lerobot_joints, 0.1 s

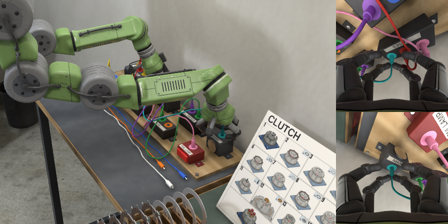R joints 19 6 56 31 49 -93 -120, 627 -295 87, 35 25 -90, -60 80 -1, 36, tips 18 -26 131, 18 26 130, -18 8 143, -18 -9 143. L joints -14 3 54 39 34 -85 -88, 627 22 87, 36 -25 -90, 58 82 0, 36, tips 18 26 131, 18 -26 130, -18 -9 143, -18 8 143. Torso joints 782. Base. Camera -161 -1246 904, 45 72 -52, 85 -53 1
{"right_j1.pos": 19.1, "right_j2.pos": 6.0, "right_j3.pos": 55.9, "right_j4.pos": 30.7, "right_j5.pos": 48.9, "right_j6.pos": -93.3, "right_j7.pos": -119.8, "right_grip.pos": 29, "right_thumb_x.pos": 18.4, "right_thumb_y.pos": -26.3, "right_thumb_z.pos": 130.7, "right_index_x.pos": 18.4, "right_index_y.pos": 26.1, "right_index_z.pos": 130.3, "right_middle_x.pos": -18.4, "right_middle_y.pos": 8.1, "right_middle_z.pos": 142.5, "right_ring_x.pos": -18.4, "right_ring_y.pos": -9.4, "right_ring_z.pos": 142.8, "left_j1.pos": -13.7, "left_j2.pos": 2.5, "left_j3.pos": 53.9, "left_j4.pos": 39.1, "left_j5.pos": 34.4, "left_j6.pos": -85.1, "left_j7.pos": -87.9, "left_grip.pos": 29, "left_thumb_x.pos": 18.4, "left_thumb_y.pos": 26.0, "left_thumb_z.pos": 130.7, "left_index_x.pos": 18.4, "left_index_y.pos": -26.1, "left_index_z.pos": 130.1, "left_middle_x.pos": -18.4, "left_middle_y.pos": -9.2, "left_middle_z.pos": 142.5, "left_ring_x.pos": -18.4, "left_ring_y.pos": 8.2, "left_ring_z.pos": 142.9, "t1.pos": 781.9, "forward.pos": 0.0, "left.pos": 0.0, "turn_left.pos": 0.0}

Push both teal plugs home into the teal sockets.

{"right_j1.pos": 18.7, "right_j2.pos": 7.6, "right_j3.pos": 53.9, "right_j4.pos": 29.2, "right_j5.pos": 47.8, "right_j6.pos": -92.8, "right_j7.pos": -119.9, "right_grip.pos": 29, "right_thumb_x.pos": 18.4, "right_thumb_y.pos": -25.6, "right_thumb_z.pos": 129.9, "right_index_x.pos": 18.4, "right_index_y.pos": 26.0, "right_index_z.pos": 131.3, "right_middle_x.pos": -18.4, "right_middle_y.pos": -8.1, "right_middle_z.pos": 135.3, "right_ring_x.pos": -18.4, "right_ring_y.pos": 8.1, "right_ring_z.pos": 135.2, "left_j1.pos": -13.9, "left_j2.pos": 4.5, "left_j3.pos": 51.8, "left_j4.pos": 37.0, "left_j5.pos": 34.0, "left_j6.pos": -84.7, "left_j7.pos": -88.0, "left_grip.pos": 29, "left_thumb_x.pos": 18.4, "left_thumb_y.pos": 26.2, "left_thumb_z.pos": 130.8, "left_index_x.pos": 18.4, "left_index_y.pos": -26.3, "left_index_z.pos": 130.2, "left_middle_x.pos": -18.4, "left_middle_y.pos": 7.1, "left_middle_z.pos": 135.4, "left_ring_x.pos": -18.4, "left_ring_y.pos": -8.6, "left_ring_z.pos": 135.2, "t1.pos": 779.9, "forward.pos": 0.0, "left.pos": 0.0, "turn_left.pos": 0.0}
